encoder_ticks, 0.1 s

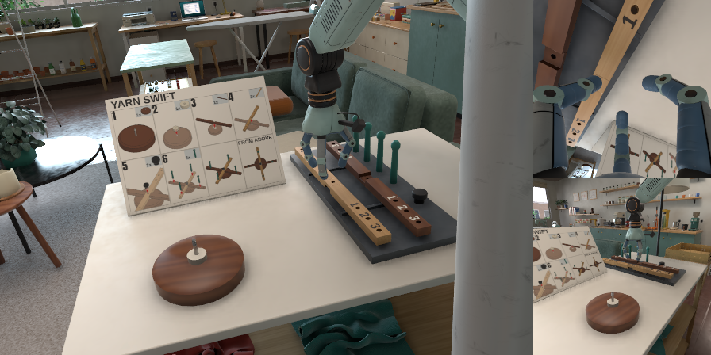R joints -9 41 83 -5 48 -79, 554 86 116, 0 -4 -100, -2 100 -4, 57, tips 0 -36 146, 31 18 146, -31 18 146. Torso joints 268. Base. Camera -224 371 531, 87 -16 -47, -23 -97 -9
1940,2513,2993,1994,2598,1151,57,0,-36,146,31,18,146,-31,18,146,268,0,0,2048

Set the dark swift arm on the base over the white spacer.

1990,2544,2949,1990,2609,1101,57,0,-36,146,31,18,146,-32,18,146,268,0,0,2048
